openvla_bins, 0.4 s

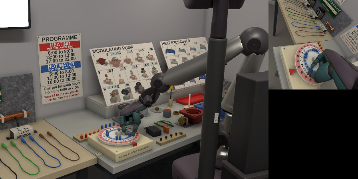R -17 169 1259, -1 96 28, -97 -8 22, 2, tips 16 35 124, 16 59 125, 7 45 63, -10 43 56, -22 41 51. Base. Camera 585, 1 -96 -28

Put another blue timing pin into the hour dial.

128 120 126 128 128 128 14 127 127 128 128 128 128 128 127 134 128 126 133 128 126 132 128 128 128
